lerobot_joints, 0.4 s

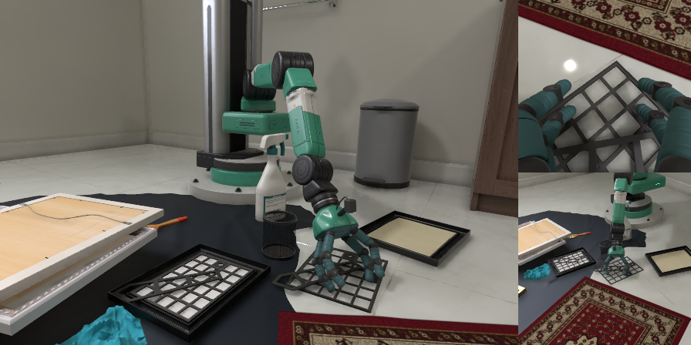R joints 44 81 69 -27 -15 109, 620 -493 27, 58 -39 -72, -56 -83 0, 79, tips 18 -47 147, 18 48 147, -18 48 147, -18 -46 147. Torso joints 139. Camera 772 -1086 367, -53 82 -22, 84 55 2
{"j1.pos": 43.7, "j2.pos": 81.4, "j3.pos": 68.7, "j4.pos": -27.1, "j5.pos": -15.4, "j6.pos": 109.2, "grip.pos": 62, "thumb_x.pos": 18.4, "thumb_y.pos": -47.2, "thumb_z.pos": 146.8, "index_x.pos": 18.4, "index_y.pos": 47.5, "index_z.pos": 146.7, "middle_x.pos": -18.4, "middle_y.pos": 48.4, "middle_z.pos": 146.9, "ring_x.pos": -18.4, "ring_y.pos": -46.3, "ring_z.pos": 146.8, "t1.pos": 138.7}

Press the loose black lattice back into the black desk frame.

{"j1.pos": 44.5, "j2.pos": 80.4, "j3.pos": 72.8, "j4.pos": -43.9, "j5.pos": -21.1, "j6.pos": 116.6, "grip.pos": 62, "thumb_x.pos": 18.4, "thumb_y.pos": -46.5, "thumb_z.pos": 146.6, "index_x.pos": 18.4, "index_y.pos": 47.4, "index_z.pos": 146.7, "middle_x.pos": -18.4, "middle_y.pos": 46.8, "middle_z.pos": 147.2, "ring_x.pos": -18.4, "ring_y.pos": -47.7, "ring_z.pos": 147.1, "t1.pos": 138.6}
